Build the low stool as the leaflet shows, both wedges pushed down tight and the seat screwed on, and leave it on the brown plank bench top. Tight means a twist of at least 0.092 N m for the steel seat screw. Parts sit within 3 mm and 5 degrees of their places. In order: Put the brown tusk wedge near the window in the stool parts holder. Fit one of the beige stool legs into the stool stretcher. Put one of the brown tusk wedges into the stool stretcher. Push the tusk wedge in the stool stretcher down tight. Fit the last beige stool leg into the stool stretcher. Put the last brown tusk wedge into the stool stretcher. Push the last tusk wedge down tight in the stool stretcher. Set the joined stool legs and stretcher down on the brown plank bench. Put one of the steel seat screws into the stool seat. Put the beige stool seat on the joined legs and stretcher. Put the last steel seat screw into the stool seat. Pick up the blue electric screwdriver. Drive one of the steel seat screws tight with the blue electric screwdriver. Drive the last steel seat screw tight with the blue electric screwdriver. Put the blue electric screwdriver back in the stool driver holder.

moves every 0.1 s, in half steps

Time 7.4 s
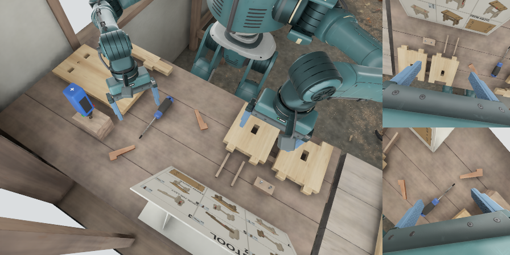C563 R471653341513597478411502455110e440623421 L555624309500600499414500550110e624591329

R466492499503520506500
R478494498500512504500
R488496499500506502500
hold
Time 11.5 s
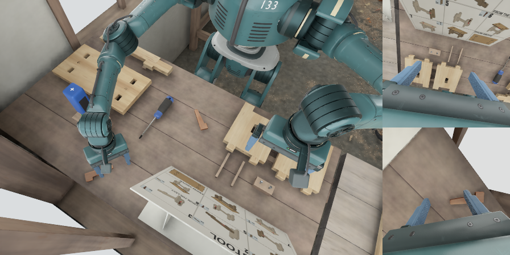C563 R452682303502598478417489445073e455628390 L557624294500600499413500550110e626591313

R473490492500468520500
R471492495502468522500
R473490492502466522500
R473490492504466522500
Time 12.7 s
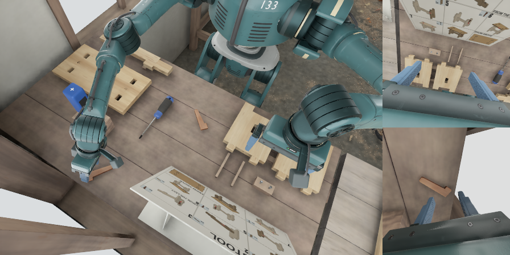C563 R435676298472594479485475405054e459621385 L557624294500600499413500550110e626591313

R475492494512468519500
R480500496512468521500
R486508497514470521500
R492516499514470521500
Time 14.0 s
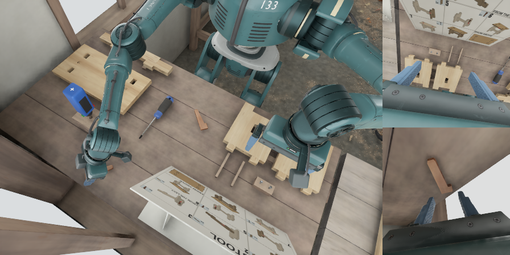C563 R430683297452586481537500407054e463623382 L557624294500600499413500550110e626591313

R498512496498498498500
R495524492496498498500
R497528494
R500522496
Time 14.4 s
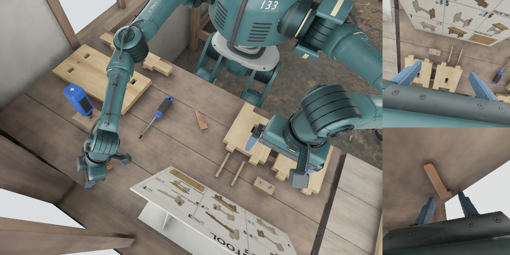C563 R430686296453586479538498407054e465625381 L557624294500600499413500550110e626591313

R500514500
hold
hold
R500502500500500500460
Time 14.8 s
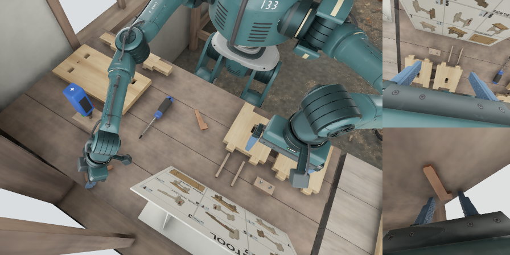C563 R430688296453586479538498407053e466626381 L557624294500600499413500550110e626591314

R500502500500500500460
R502502498500500498460
R502502498500500498460
R502502496
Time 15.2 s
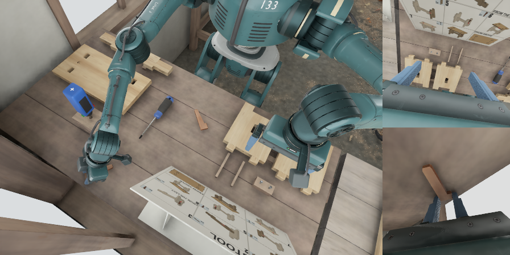C563 R430688297453586480537499407028e466626381 L557624294500600499413500550110e626591313

R500502498498500500500
hold
hold
R500480500
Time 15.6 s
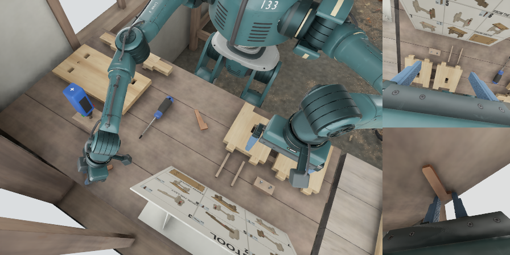C563 R430688296453586479538498407028e466626381 L557624294500600499413500550110e626591314

R500454500e477472508
R506426501500498500500
R522416504500496500500
R553432511500492498500
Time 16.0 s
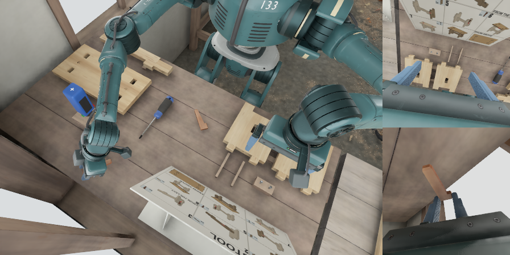C563 R433673297453586478540497408028e460619384 L557624294500600500413500550110e626591313

R582458519502486498500
R599482523502482500500
R604494523502482500500
R606502522502482498500e494498505
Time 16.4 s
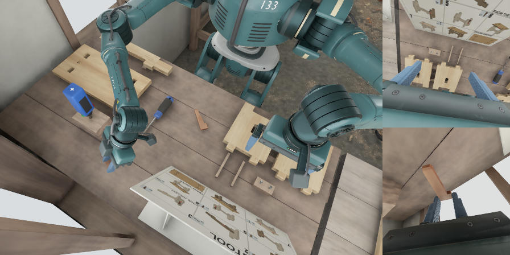C563 R454669302457586473551498414028e454617388 L557624294500600500413500550110e626591314

R606504522502482498500
R607502524500482498500
R607502524500482498500
R609500524502482500500
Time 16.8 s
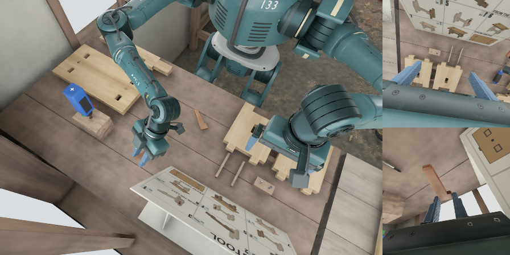C563 R476670308462586467562498421028e454618388 L557624294500600500413500550110e626591314

R609502524502480500500
R607502524500480500500
R604504523500482500500
R604510523500482500500
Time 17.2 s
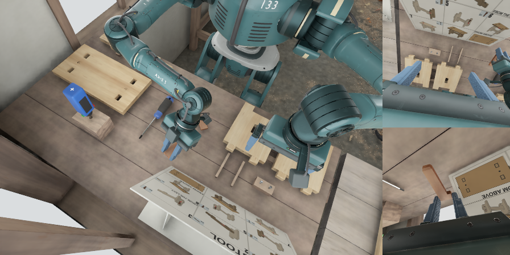C563 R495670312465586463571498429028e459619384 L557624294500600499413500550110e626591313

R598524521500480500500
R570548516498480500500
R535568507498484500500
R512570503500488500500
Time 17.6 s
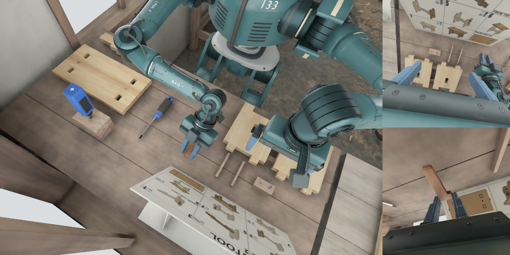C563 R511681316471586458580498440028e465624381 L557624294500600499413500550110e626591314

R504558500
R500538500
R500524500
R500512500
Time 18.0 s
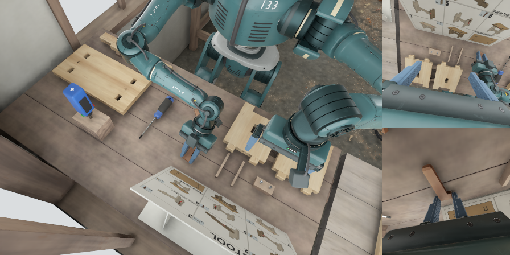C563 R511688316471586457581498441028e466629382 L557624294500600499413500550110e626591314

R500504500500500500516
hold
hold
hold
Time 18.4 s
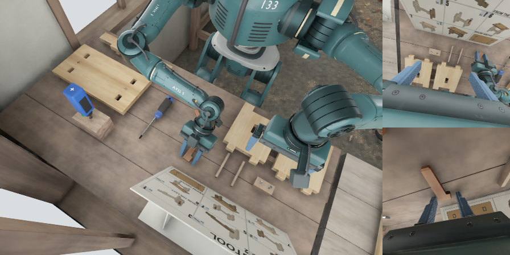C563 R511688315472586457581498442043e466629382 L557624294500600499413500550110e626591313

hold
hold
hold
R496498502e498488498 L500496500
R496486502e498476498 L500482500e500484500
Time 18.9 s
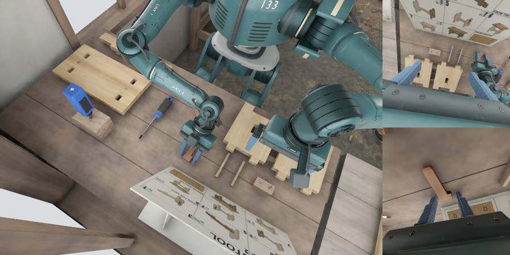C563 R511688316471586458581498442044e466628382 L557624294500600500413500550110e626591314

R498466500e498464500 L500464500e500466500
R500450498e500456500 L500452500e498454500
R500444500e500450500 L500446500e498450500
R500450500e500452500 L500450500e498454500
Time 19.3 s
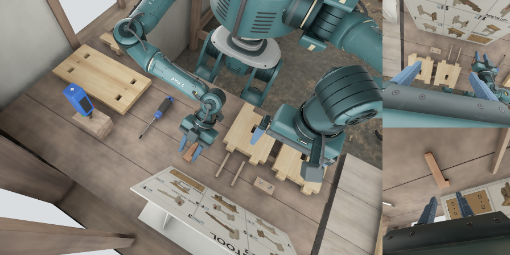C563 R511677316471586458581498442044e465619382 L557613294500600499413500550110e625583314

R500454500e500454500 L500454500e500456500
R500464500e502460500 L500464500e502458500
R500478500e502472500 L500480500e502470500
L500494500
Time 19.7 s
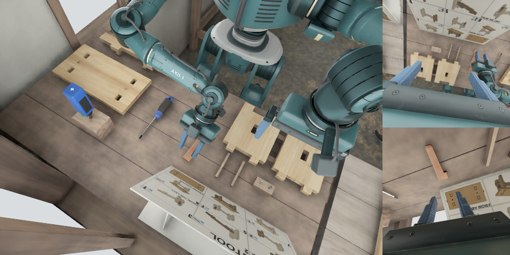C563 R511671316471586458581498441044e466611382 L557607294500600499413500550110e626574314

L500500500
R502496500 L500496500
R502492500e500494500 L500492500e500494500
R500492500e500490500 L500492500e500492500
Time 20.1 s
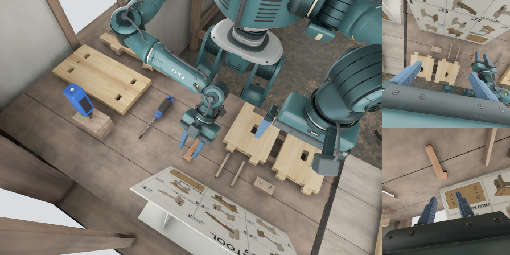C563 R511670316471586457581498441044e466610382 L557606294500600499413500550110e626574314

R500492500e500490500 L500492500e500490500
R500492500e500492500 L500492500e500492500
R500490500e500490500 L500490500e500490500
R500490500e500490500 L500490500e500490500
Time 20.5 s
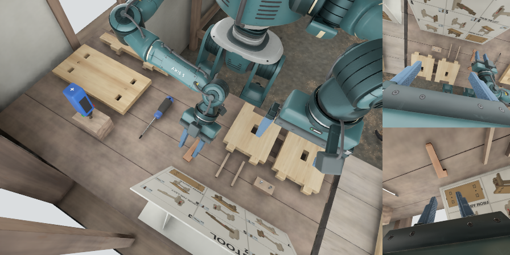C563 R511668316471586458581498441044e466608382 L557604294500600499413500550110e626572314

R500490500e500490500 L500490500e500490500
R500492500e500492500 L500490500e500490500
R500492500e500492500 L500492500e500492500
R500492500e500492500 L500492500e500492500
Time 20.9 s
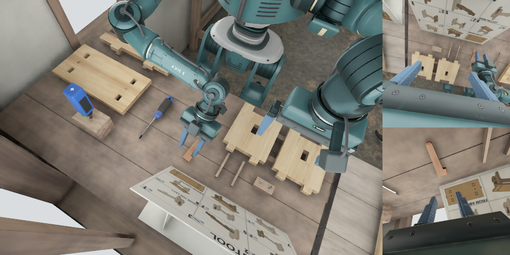C563 R511667316471586458581498441044e466607382 L557602294500600499413500550110e626570314

R500492500 L500494500
L500496500
R500496500 L500496500
hold
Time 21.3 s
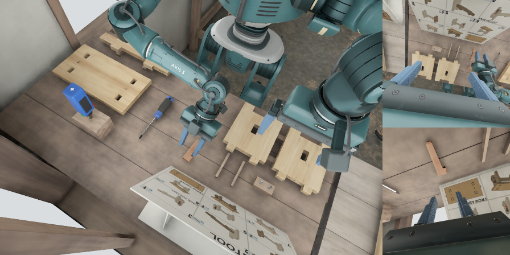C563 R511666316471586458581498442044e466606382 L557601294500600499413500550110e626569314

hold
hold
B497499500
B488495500
B473489500
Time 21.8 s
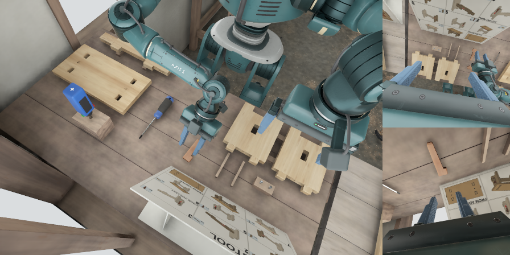C563 R511666317471586458581498441044e466606384 L557602295500600500413500550110e626569315

R500498504 B460483500
B452480500
B452480501
B458483501
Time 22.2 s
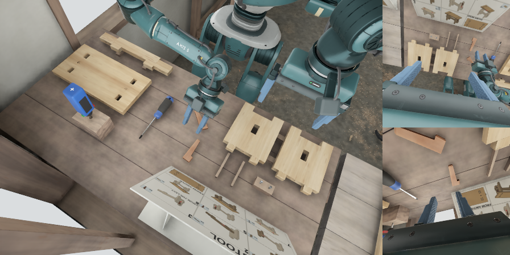C563 R514665337471586457581498442044e469606403 L560601316500600499413500550110e629569335

B471488500
B487494500
hold
hold
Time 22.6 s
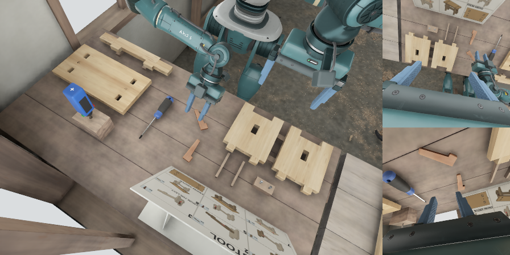C563 R515666346472586457581498442044e470606412 L561601324500600499413500550110e630569344

L500502498
hold
hold
hold
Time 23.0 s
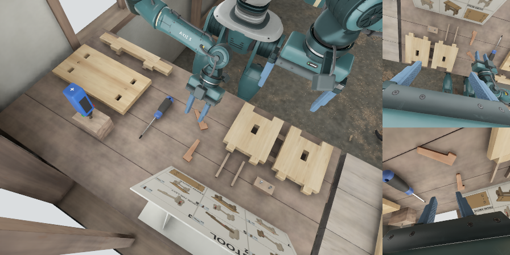C563 R515666345471586457581498442044e470606411 L561601324500600499413500550110e630569343

hold
R500490500e500490500 L500490500e500490500
R500476500e500476500 L500476500e500476500
R500462500e500462500 L500462500e500462500
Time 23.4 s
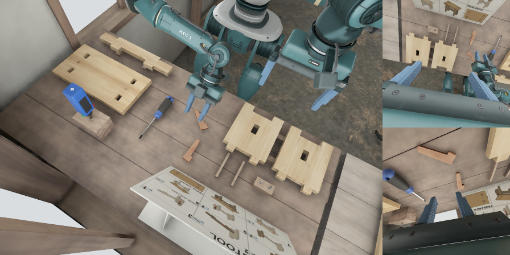C563 R515663345472586457581498442044e470603411 L561599323500600500413500550110e630567343

R500460500e500460500 L500460500e500460500
R500470500e500468500 L500468500e500468500
R500486500 Le500484500
hold
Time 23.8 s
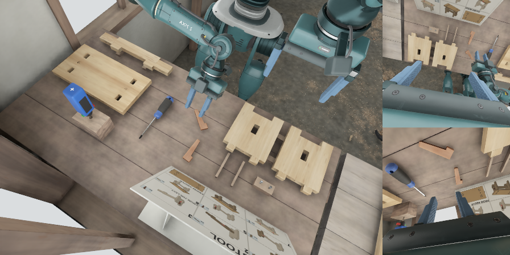C563 R515657345472586457581498442044e470597411 L561593324500600499413500550110e630560343

R500500500
hold
hold
hold
L496502502502500502500
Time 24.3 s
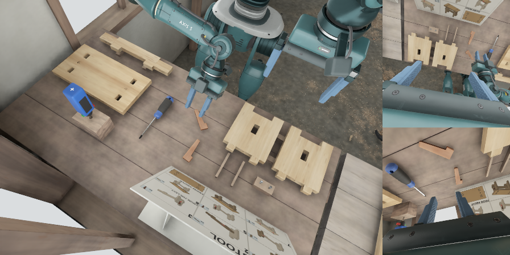C563 R515657345472586457581498442044e470597411 L561593324500600499413500550110e630560343

L490506505503498506500
L481510508505496510500
L475514512509494513500
L467516515512492517500
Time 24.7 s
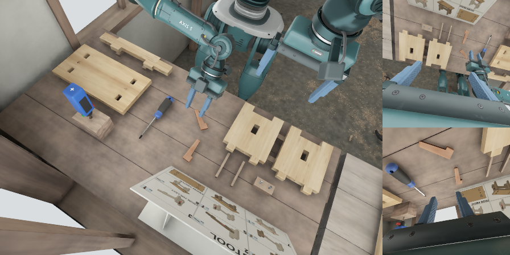C563 R515657345472586457581498442044e470597411 L557595326492600504412491547110e630562343

L459520518514490521500
L452520522518486524500
L446518527523484528500
L442516529525480532500
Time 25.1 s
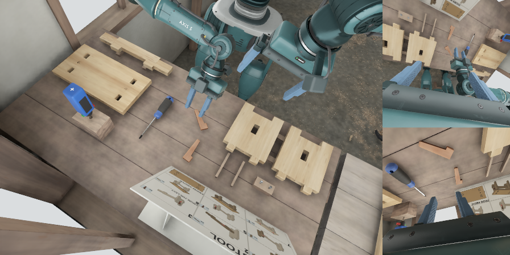C563 R515657345472586457581498442044e470597411 L547599331473595516412469535110e630567342

L437512532529476533500
L435506532535472535500
L432498530541470536500
L432490526545466536500
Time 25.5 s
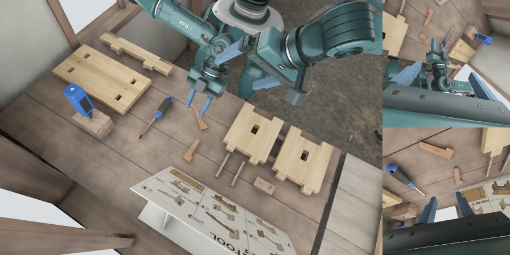C563 R515657345472586457581498442044e470597411 L533600337446578531419442505110e631574342

L434482522551462535500
L437476514558458537500
L444470501564454536500
L450466484568452536500
